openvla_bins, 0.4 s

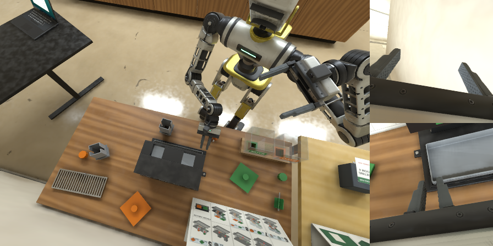R 103 124 876, -19 91 38, -97 -23 7, 20. L 233 -74 433, -93 34 11, 28 89 -36, 110. Base. Camera 933, -1 -39 -92

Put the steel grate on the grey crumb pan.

130 119 124 128 128 128 47 128 128 128 128 128 128 255 128 128 128
